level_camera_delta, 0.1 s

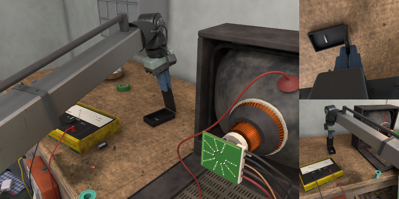R 40 358 847, 20 97 15, 77 -25 58, 7. Camera 479, -2 43 90, 100 4 0

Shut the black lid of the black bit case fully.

R490503493509500488494
